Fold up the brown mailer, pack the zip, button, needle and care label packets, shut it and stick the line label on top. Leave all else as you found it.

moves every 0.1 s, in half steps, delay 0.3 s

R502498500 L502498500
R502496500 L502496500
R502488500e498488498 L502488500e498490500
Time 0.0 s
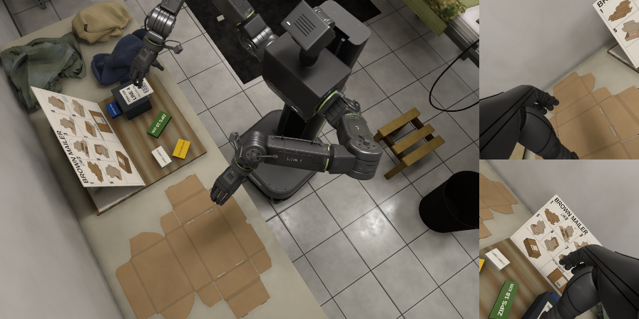C569 R436762420500600500427500432081t513490603i518589604m503590605r489590602l476588586e479729506 L500767327500600500573500568081t513510603i518411604m503410605r489410602l476412586e593727336

R504476502e498476498 L504476502e498478500
R504462502e498462498 L504464502e498464500
R504452502e500454498 L504452502e498456500
R502442500e500448496 L502442500e498450502
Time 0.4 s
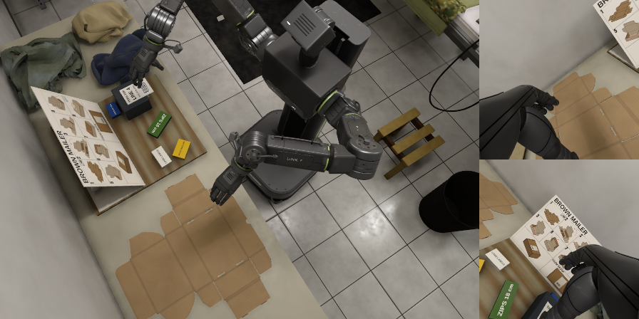C569 R436760420500600500427500432081t513490603i518589604m503590605r489590602l476588586e479727506 L500765326500600500573500568081t513510603i518411604m503410605r489410602l476412586e593725336

R502438500e500446494 L502438500e498450502
R502442500e500448496 L502442500e498450500
R504448500e498448498 L502448500e498452500
R504448500e498450498 L502450500e498450500
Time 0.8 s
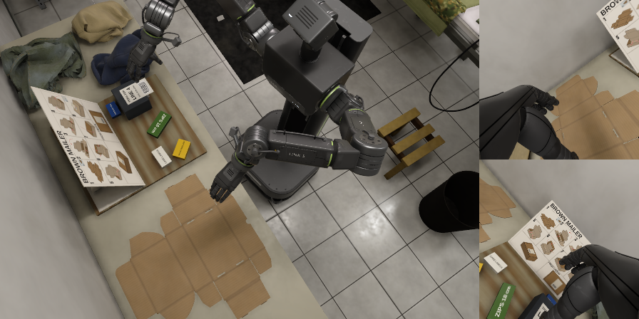C569 R436751420500600500427500432081t513490603i518589604m503590605r489590602l476588586e480718506 L500756327500600500573500568081t513510603i518411604m503410605r489410602l476412586e593717336

R504448500e498450498 L504448500e498450500
R502450500e498450498 L504450502e498452500
R502450500e500450498 L504450502e498452500
R502452500e500450498 L502452500e498454500
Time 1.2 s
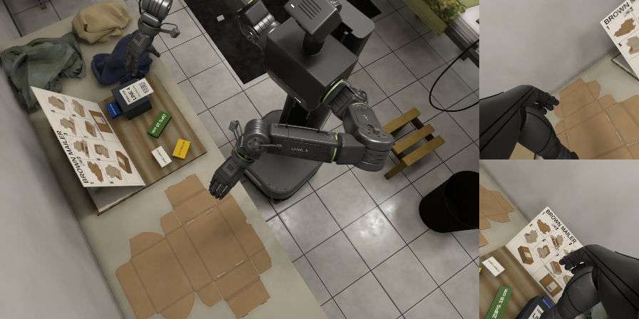C569 R436741420500600500427500432081t513490603i518589604m503590605r489590602l476588586e480709506 L500746326500600500573500568081t513510603i518411604m503410605r489410602l476412586e593708336

R504452502e498452498 L502452500e498454500
R504452502e498452498 L502452500e498454498
R504450500e498450498 L504450500e498452500
R502448500e498450498 L504450500e498452500
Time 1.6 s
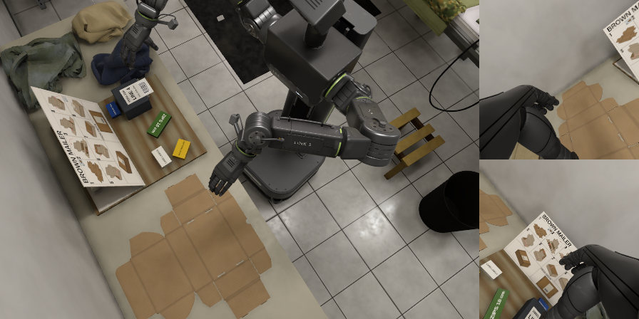C569 R436733420500600500427500432081t513490603i518589604m503590605r489590602l476588586e480700506 L500738327500600500573500568081t513510603i518411604m503410605r489410602l476412586e593699336

R502450500e498450498 L504450500e498452500
R504450500e498450498 L502450502e498452500
R504450500e500450498 L502450502e498452500
R504452502e500450498 L502452502e498452500
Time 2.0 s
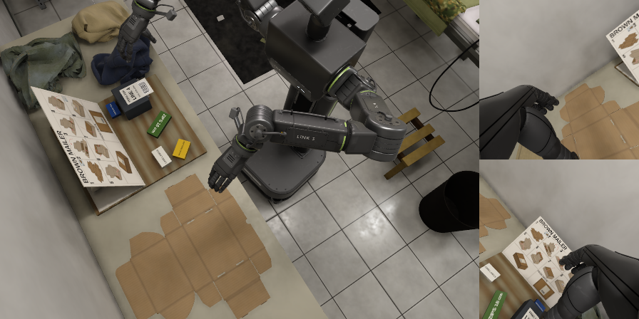C569 R436724420500600500427500432081t513490603i518589604m503590605r489590602l476588586e480692506 L500729326500600500573500568081t513510603i518411604m503410605r489410602l476412586e593690336

R502452502e498450498 L504452500e498452500
R502454500e498452498 L504456500e498452498
R504462500e496456500 L504464500e498456496
R504476500e496468500 L502476500e498470498
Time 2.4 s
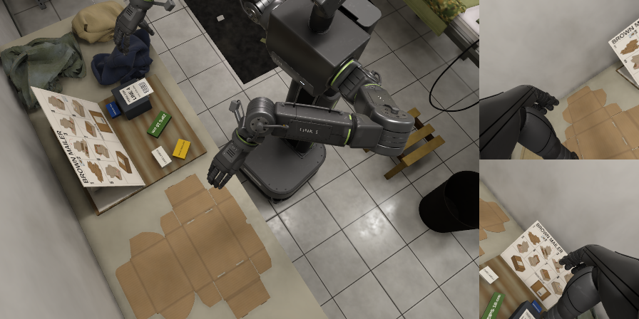C569 R436714420500600500427500432081t513490603i518589604m503590605r489590602l476588586e480683506 L500719327500600500573500568081t513510603i518411604m503410605r489410602l476412586e593681336

hold
hold
hold
B500501500
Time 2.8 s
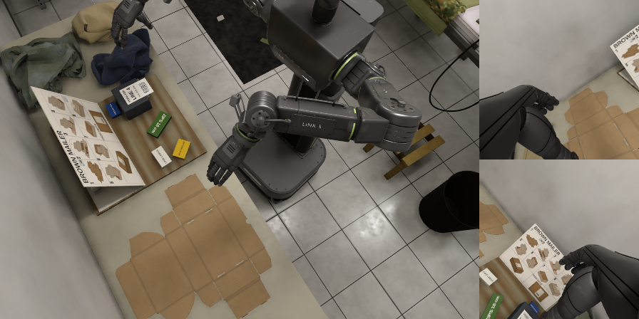C569 R436710420500600500427500432081t513490603i518589604m503590605r489590602l476588586e479677506 L500715327500600500573500568081t513510603i518411604m503410605r489410602l476412586e593675336

B502507498
R504496500 B506516494
B510527490
B513536488
L509502489 B516545485
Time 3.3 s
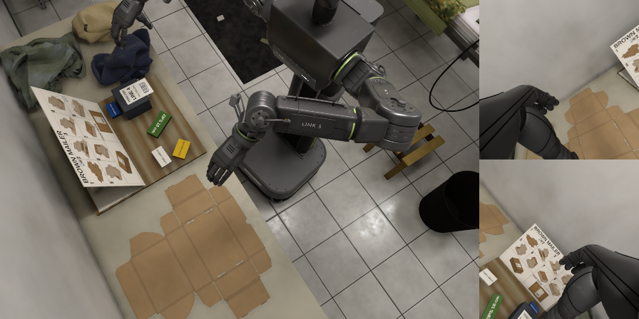C569 R436711420500600500427500432081t513490603i518589604m503590605r489590602l476588586e481677504 L500715326500600500573500568081t513510603i518411604m503410605r489410602l476412586e594675332

B519551482
B521556480
B522559480
B523561479
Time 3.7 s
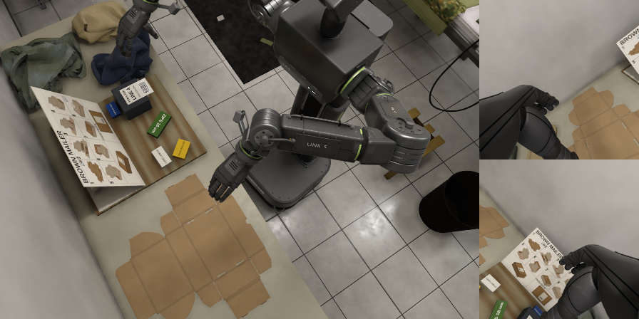C569 R443710407500600500424500435081t513490603i518589604m503590605r489590602l476588586e492676489 L503715311500600500576500565081t513510603i518411604m503410605r489410602l476412586e597676313

B523561479
B522560479
B521556481
B519551483
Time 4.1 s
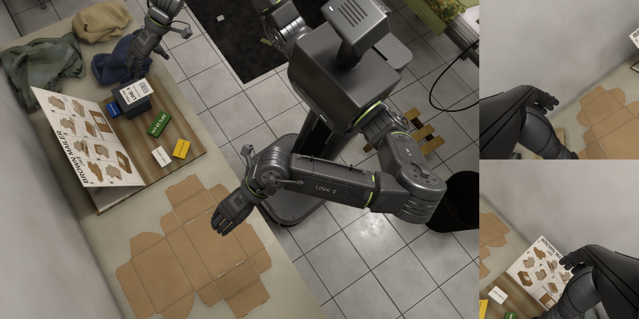C569 R451710390500600500420500440081t513490603i518589604m503590605r489590602l476588586e505677468 L504715291500600500580500560081t513510603i518411604m503410605r489410602l476412586e598675286

B516544485
B513536487
B510527490
L499496510 B506518494
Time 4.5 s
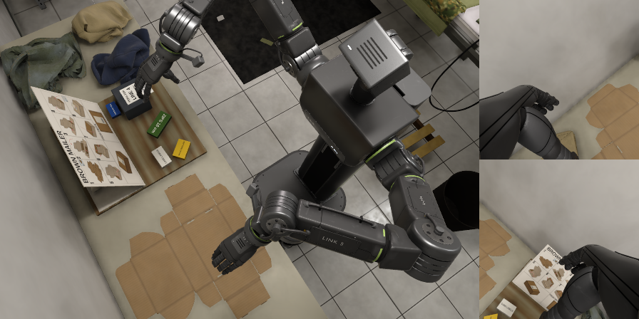C569 R458710373500600500417500445081t513490603i518589604m503590605r489590602l476588586e516677450 L506716270500600500583500555081t513510603i518411604m503410605r489410602l476412586e599675262

hold
hold
hold
hold
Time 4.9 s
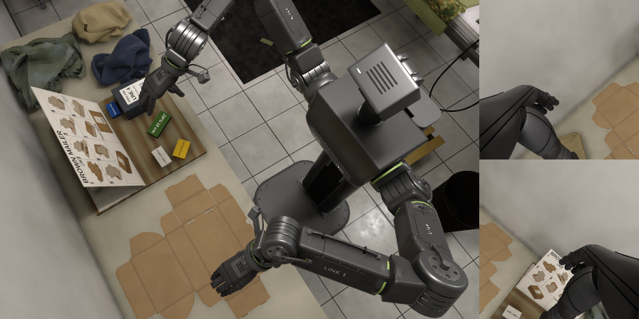C569 R461710366500600500415500447081t513490603i518589604m503590605r489590602l476588586e520677443 L506716262500600500585500553081t513510603i518411604m503410605r489410602l476412586e599675254

hold
hold
hold
hold
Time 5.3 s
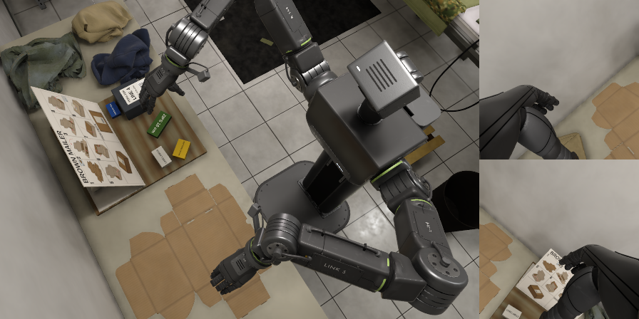C569 R460710368500600500415500447081t513490603i518589604m503590605r489590602l476588586e519677443 L505715264500600500585500553081t513510603i518411604m503410605r489410602l476412586e599675254

hold
hold
hold
hold
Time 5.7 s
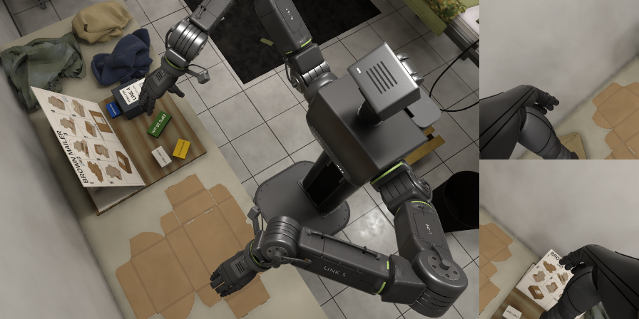C569 R460710366500600500415500447081t513490603i518589604m503590605r489590602l476588586e519677443 L505715263500600500585500553081t513510603i518411604m503410605r489410602l476412586e599675254

hold
L502502502500502500500
L499508508500506498500
L493518516500512498500e482516493
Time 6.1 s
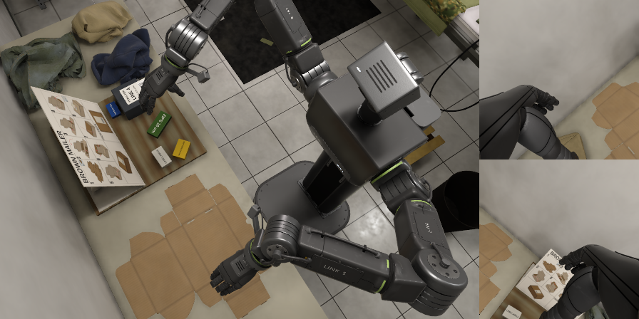C569 R460710367500600500415500447081t513490603i518589604m503590605r489590602l476588586e519677443 L505715263500600500585500553081t513510603i518411604m503410605r489410602l476412586e599675254

L486532525500518496500e473526488
L480546537500524494500e463538484
L477558547501532492500e455550481
L474568554500538494500e451562479
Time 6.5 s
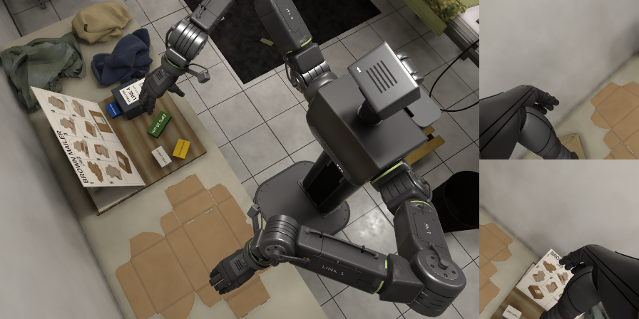C569 R460710367500600500415500447081t513490603i518589604m503590605r489590602l476588586e519677443 L504717265501600500587499549081t513510603i518411604m503410605r489410602l476412586e597677253

L476574565502544494500e449576477
L475580571506548496500e447588477
L477582577508550501500e447606477
L481582577512552505500e453618479
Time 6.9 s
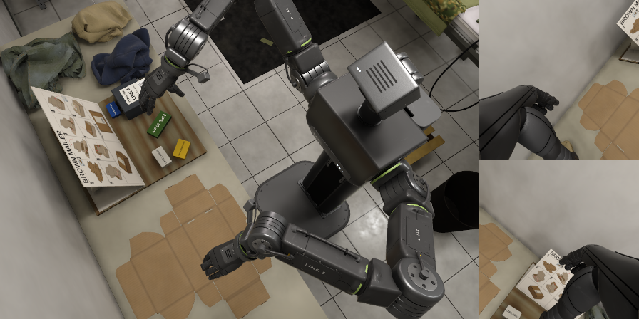C569 R460710367500600500415500447081t513490603i518589604m503590605r489590602l476588586e519677443 L500728273506600499595495530081t513510603i518411604m503410605r489410602l476412586e588687250

L485582577514552507500e459632483
L489578573515550511500e467640490
Re498498496 L492574564517544515500e478650497
L495570552519538519500e492658503
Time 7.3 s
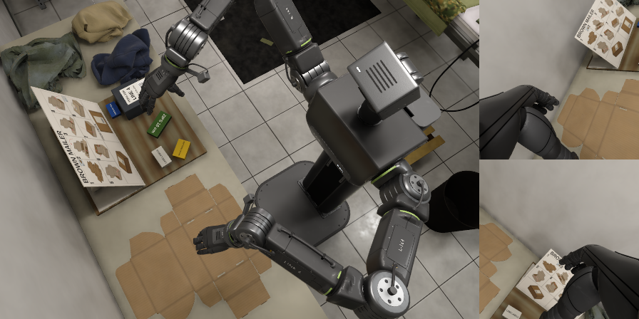C569 R460710367500600500415500447081t513490603i518589604m503590605r489590602l476588586e519677443 L495743287506600502600494499081t513510603i518411604m503410605r489410602l476412586e579707246

L498570536521532523500e507666512
L501570520520524525500e523662520
L506572500518514525500e538660529
L511576481514506525500e552654537
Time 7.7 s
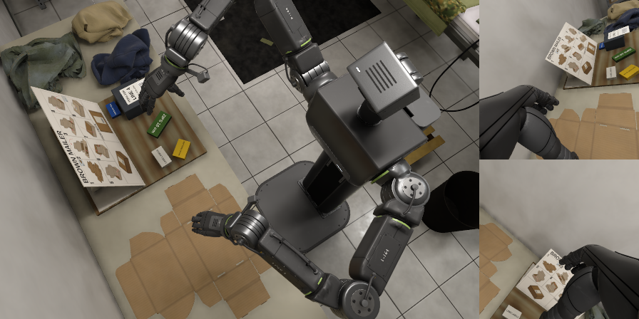C569 R460710367500600500415500447081t513490603i518589604m503590605r489590602l476588586e519677443 L493756299499599511596504471081t513510603i518411604m503410605r489410602l476412586e577735246

L518582463511498523500e565644546
L525590448507490518500e577632553
L536598434503484514500e584618558
L547604427497480510500e590604560
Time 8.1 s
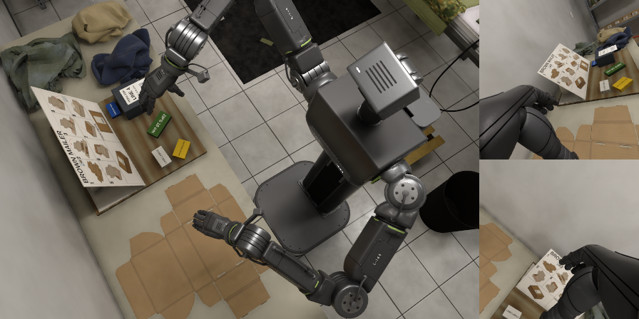C569 R460710367500600500415500447081t513490603i518589604m503590605r489590602l476588586e519677443 L493769299485596522591523464081t513510603i518411604m503410605r489410602l476412586e585762252

L559608422494480506500e594588560
L569608422490478501500e592572558
L577604425488478497500e591556556
L581598429486480493500e583544554
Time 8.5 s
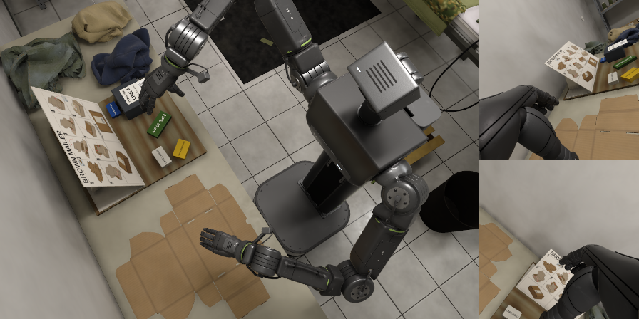C569 R460710367500600500415500447081t513490603i518589604m503590605r489590602l476588586e519677443 L499786287474594522591531473081t513510603i518411604m503410605r489410602l476412586e602782262

L582588437487482491500e575532549
L578578447487484489500e565524542
L569564456489488489500e554516536
L556548468491490491500e540510527
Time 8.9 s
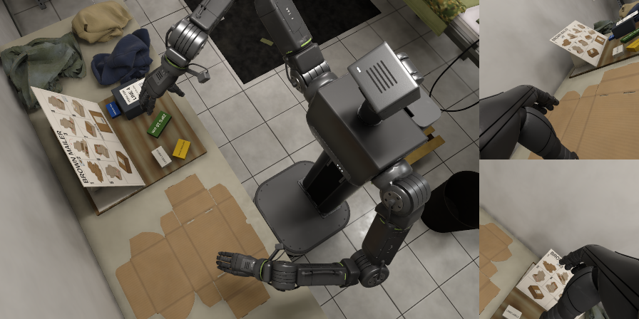C569 R460710367500600500415500447081t513490603i518589604m503590605r489590602l476588586e519677443 L514807271474596511595528484081t513510603i518411604m503410605r489410602l476412586e618791272

L541534479492494493500e529506520
L525520488494496496500
L512508495
hold
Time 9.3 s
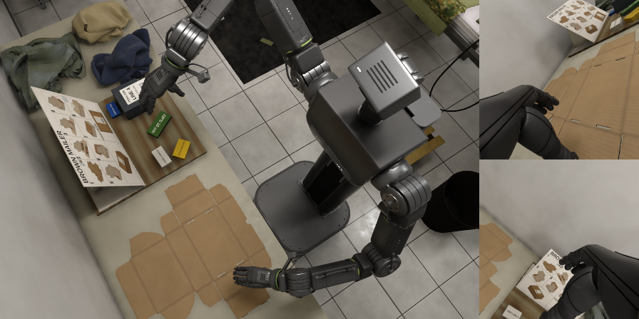C569 R460710367500600500415500447081t513490603i518589604m503590605r489590602l476588586e519677443 L524816265478597504597523489081t513510603i518411604m503410605r489410602l476412586e627793278

hold
hold
hold
L502498500
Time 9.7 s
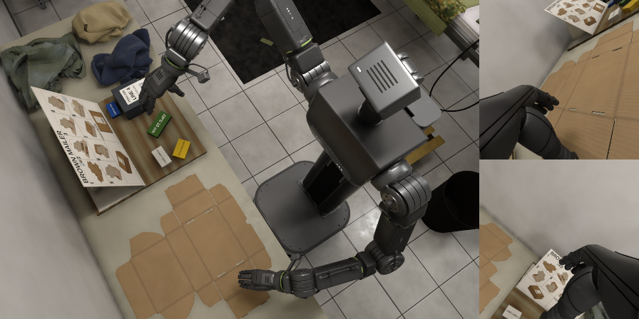C569 R460710367500600500415500447081t513490603i518589604m503590605r489590602l476588586e519677443 L526818263479598502597521490081t513510603i518411604m503410605r489410602l476412586e628793278

L504496500
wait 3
Lt501500500i500499500
Lt520487502i501492497m500496500r500499500
Lt544462495i502484491m500486497r499492497l499498499
Lt550437479i504471480m500473490r498483492l496496497
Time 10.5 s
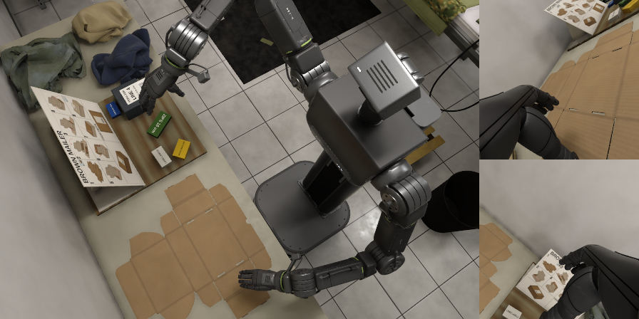C569 R460710367500600500415500447081t513490603i518589604m503590605r489590602l476588586e519677443 L526818263479598502597521490081t513510603i518411604m503410605r489410602l476412586e628793278

Lt527424463i504473479m500471487r497479488l493490492
Lt497435463i503483485m500475484r497478485l491485485
Lt484460476m500487490r498487490l493488488
Lt485481488i501497496m500493493r499492493
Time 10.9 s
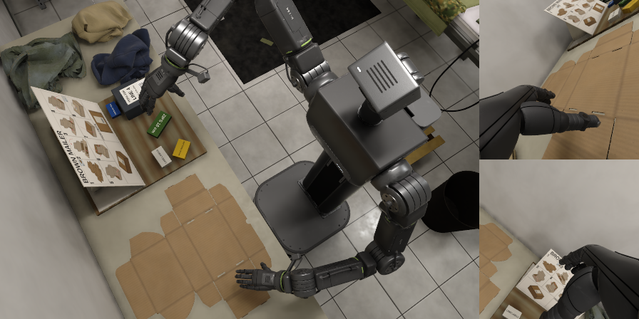C569 R460710367500600500415500447081t513490603i518589604m503590605r489590602l476588586e519677443 L526818263479598502597521490057t566455588i521386589m503386598r488395595l473409584e628793278

Lt491492494i500497497r499495495
R504500502 Lt494496498
R503518510506498498500 Li500498497
R496540526510496497500 Lt498499500i500498498
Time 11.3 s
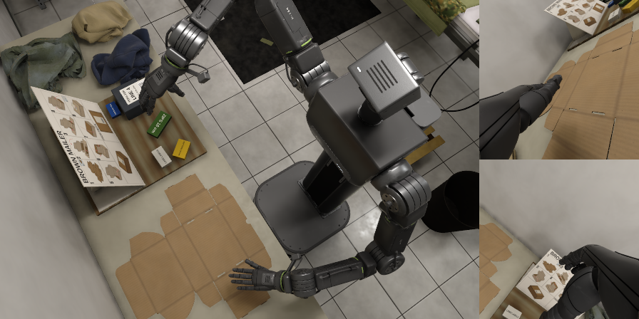C569 R460710367500600500415500447081t513490603i518589604m503590605r489590602l476588586e519677443 L526818263479598502597521490026t549414562i522380583m503371586r485379583l467399575e628793278

R485556545508494497500 Lt499500501i500500499
R472568562504494498500
R463584576502494498500e483582551 Li500501501
R459608581502492498500e482602555
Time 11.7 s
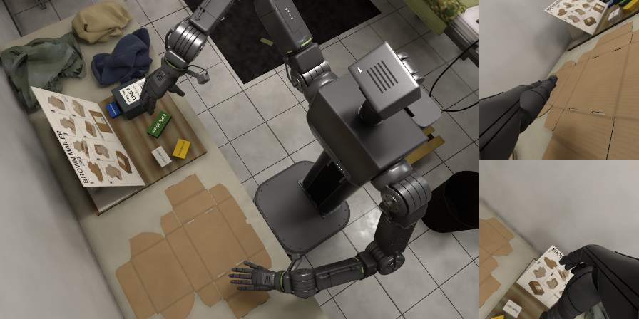C569 R459716371502600504416504445081t513490603i518589604m503590605r489590602l476588586e518680445 L526818263479598502597521490025t547412562i522379580m503371586r485378582l467399575e628793278

R463634582500488498500e484626557
R473662572500484498500e490646553
R490684555500480496500e497662544
R504696530498476498500e502676528 L502500500
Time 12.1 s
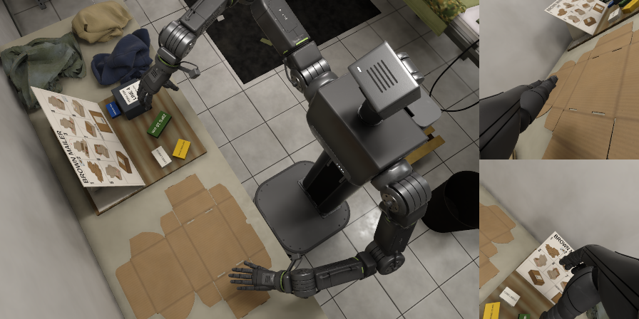C569 R452734385503600505419505441081t513490603i518589604m503590605r489590602l476588586e516697455 L526818264479598502597521490025t546413563i522379581m503371586r485378582l467399574e628793278

R514696501494474500500e509686509
R526692470490474503500e517684489
R540684437488472505500e524684468
R554670407486470507500e529678448
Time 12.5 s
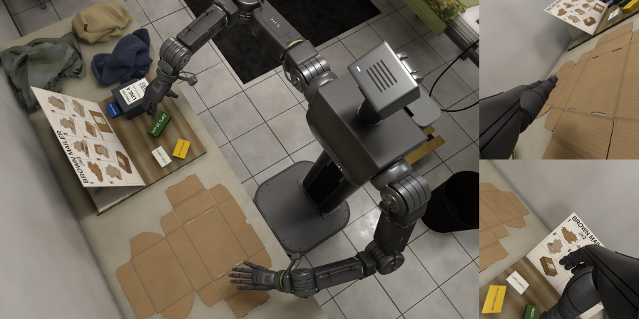C569 R451773391504600502430505429081t513490603i518589604m503590605r489590602l476588586e516729461 L526818264479598502597521490025t546413563i522379581m503371586r485378582l467399574e628793278

R566650384486468507500e535666430
R573624368483468509500e537648418
R577596363483468511500e540628414
R575572367483470513500e538606414
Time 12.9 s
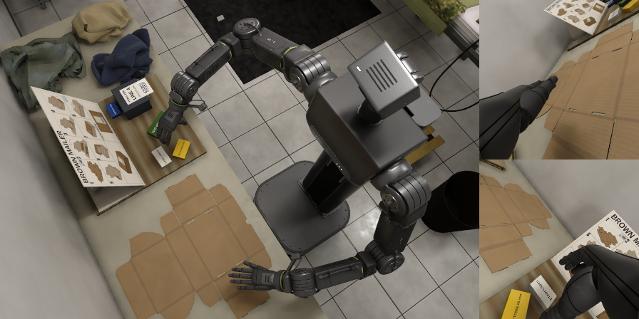C569 R458801377501600495442497418081t513490603i518589604m503590605r489590602l476588586e521761453 L526818264479598502597521490025t546413563i522379581m503371586r485378582l467399574e628793278

R570548378485476513500e535584420
R559530396487480511500e529562432
R547518421489486509500e522544445
R531510448494490506500e514526465
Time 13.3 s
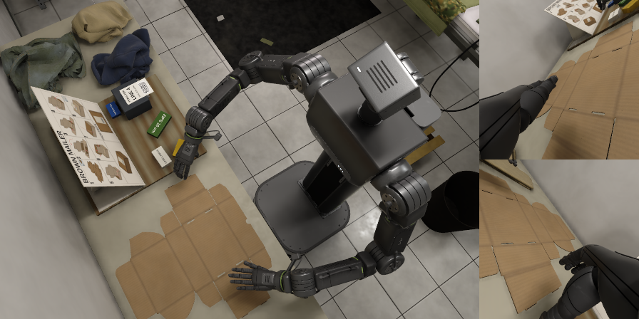C569 R471816353496599486459485410081t513490603i518589604m503590605r489590602l476588586e527781438 L526818263479598502597521490025t546413563i522379581m503371586r485378582l467399574e628793278

R516502475e507514480
hold
hold
hold
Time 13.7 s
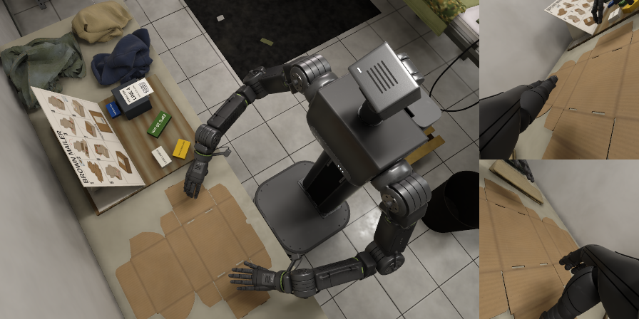C569 R477818342493598481466480408081t513490603i518589604m503590605r489590602l476588586e531787431 L526818263479598502597521490025t546413563i522379581m503371586r485378582l467399574e628793278

hold
hold
R504498502
hold
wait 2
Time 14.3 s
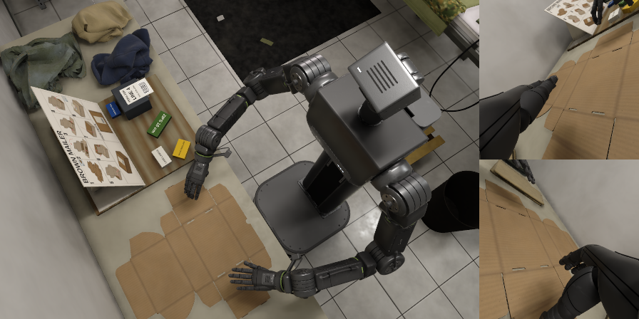C569 R477818341493598481466480408081t513490603i518589604m503590605r489590602l476588586e531787431 L526818263479598502597521490025t546413563i522379581m503371586r485378582l467399574e628793278

hold
Rt509506502i500504498m500502500
Rt536527499i502513494m500509498r500505498l500501499
Rt550553486i503526484m500519495r499510496l497505497
Rt540573469i504527481m500529488r497523488l493511491
Rt504575459i503520483m500527486r496525484l492512489
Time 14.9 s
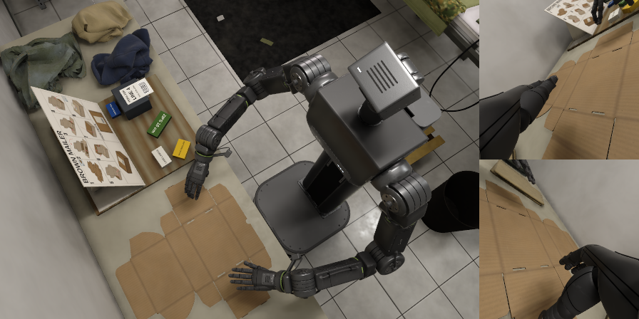C569 R477818342493598481466480408081t524496605i518592603m503592605r489591602l476588586e531787431 L526818263479598502597521490025t546413563i522379581m503371586r485378582l467399574e628793278

Rt487551470i502511488m500516490r497517488l493511489
Ri501504495m500509492r498508493
Rt490510494m501506494r499505494l497505494
R502502500t494504498i501502497 L502502500
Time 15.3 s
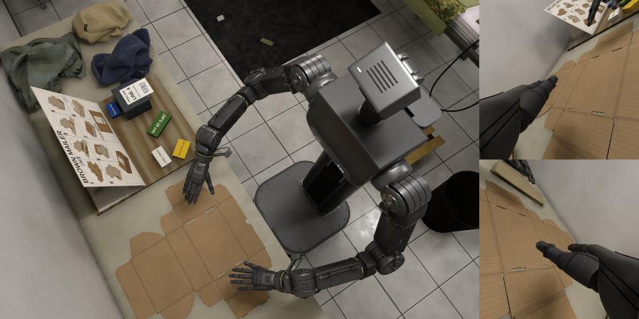C569 R477818342493598481466480408031t558577568i522618585m503623592r486616587l469598578e531787431 L526818263479598502597521490025t546413563i522379581m503371586r485378582l467399574e628793278

R496532500r500503497 L500532494
R492570499 L499570486
R488602499m500500499 L499602480
R486614499 L499614478
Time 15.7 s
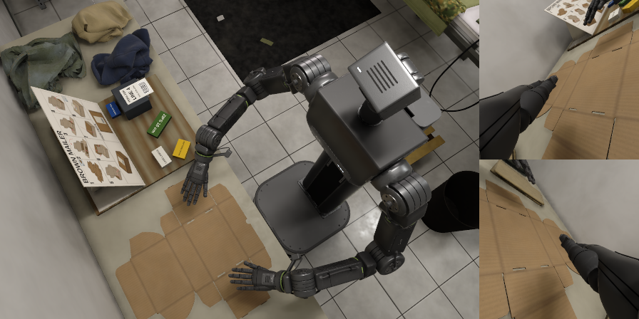C569 R477820341493598481466480408024t547587562i522618585m504629586r485621582l467601575e531787431 L526819263479598502597521490025t546413563i522379581m503371586r485378582l467399574e628793278

R490606499m499500500 L501608484500500500500
R494590500l500502497 L501592490
R500570502m500500501 L502570496
R502552502 L502552500
